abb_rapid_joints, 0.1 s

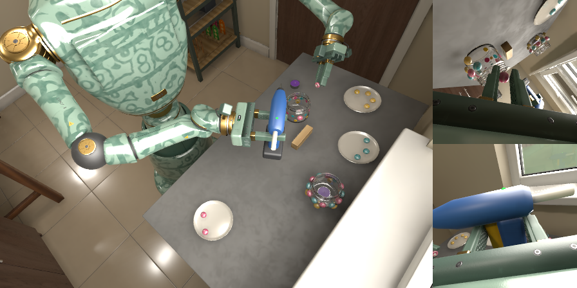R joints 73 6 -95 84 -22 -45 -65, 568 175 1035, 73 69 0, 69 -73 1, 51. L joints 18 74 -32 71 -52 71 3, 451 460 895, 45 -73 -51, 71 -5 70, 18. Torso joints 342. Base. Camera 852 -113 1625, -50 19 -84, 57 81 -16
T_ROB_R: MoveAbsJ [72.9,5.6,-94.8,84.1,-22.4,-45.2,-64.8], vmax, fine, tool0;
T_ROB_R: g_MoveTo 51.0;
T_ROB_L: MoveAbsJ [17.6,73.5,-32.2,71.1,-51.8,71.3,3.0], vmax, fine, tool0;
T_ROB_L: g_MoveTo 17.8;
Set_torso [341.9];
Set_base [0.0,0.0,0.0];

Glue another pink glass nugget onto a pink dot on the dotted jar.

T_ROB_R: MoveAbsJ [72.9,5.6,-94.8,84.2,-22.3,-45.3,-64.8], vmax, fine, tool0;
T_ROB_R: g_MoveTo 49.5;
T_ROB_L: MoveAbsJ [17.9,72.4,-32.6,70.4,-52.3,71.0,2.7], vmax, fine, tool0;
T_ROB_L: g_MoveTo 14.9;
